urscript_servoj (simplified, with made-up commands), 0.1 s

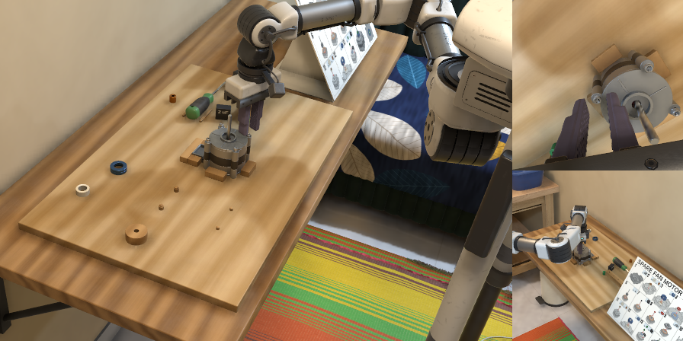R joints 57 101 -88 121 -80 86 73, 650 31 109, 0 -1 -100, 15 99 -1, 20. Torso joints 622. Base. Camera -33 1008 898, 44 -66 -60, -79 -61 9
servoj([0.9912, 1.7623, -1.5369, 2.1163, -1.3893, 1.5068, 1.2767])
rq_move(208)
set_torso([0.622])
set_base([0.000, 0.000, 0.0000])

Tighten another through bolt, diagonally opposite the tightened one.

servoj([0.9908, 1.7353, -1.4982, 2.1420, -1.3958, 1.5484, 0.8296])
set_torso([0.621])
